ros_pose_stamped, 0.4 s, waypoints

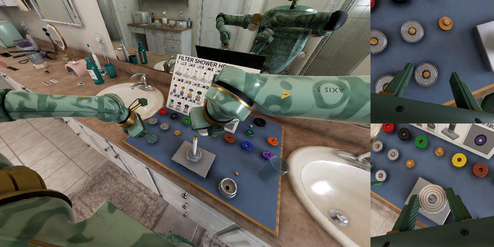R 436 94 197, 39 27 -88, 57 -82 0, 47. L 420 321 68, 38 -29 -88, -59 -81 1, 64. Base. Camera 157 34 493, 64 29 -71, 42 -91 0
right_pose: {position: {x: 0.4356, y: 0.0939, z: 0.1971}, orientation: {x: -0.925, y: -0.287, z: -0.236, w: 0.075}}
right_gripper: {position: 0.0469}
left_pose: {position: {x: 0.4202, y: 0.3213, z: 0.0676}, orientation: {x: 0.921, y: -0.301, z: 0.232, w: 0.082}}
left_gripper: {position: 0.0639}
base: {forward: 0.0000, left: 0.0000, turn_left: 0.000}

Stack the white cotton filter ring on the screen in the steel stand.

right_pose: {position: {x: 0.3956, y: 0.0789, z: 0.1909}, orientation: {x: -0.929, y: -0.280, z: -0.231, w: 0.072}}
right_gripper: {position: 0.0411}
left_pose: {position: {x: 0.4208, y: 0.3216, z: 0.0672}, orientation: {x: 0.922, y: -0.301, z: 0.232, w: 0.081}}
base: {forward: 0.0004, left: -0.0002, turn_left: 0.001}
